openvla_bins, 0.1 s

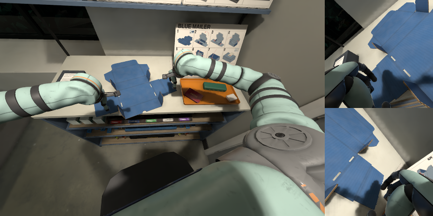R 50 -128 595, -2 63 78, -19 -77 61, 29, tips 13 10 91, 13 68 92, 5 37 63. L -256 -16 507, 1 61 79, 47 69 -54, 30, tips 13 -10 91, 13 -69 92, 5 -37 62. Base. Camera 531, 6 -51 -86

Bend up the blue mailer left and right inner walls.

135 121 142 128 138 133 94 128 128 128 128 128 128 128 128 128 109 130 135 125 116 116 95 128 128 128 128 128 128 128 128 128 128 128 128
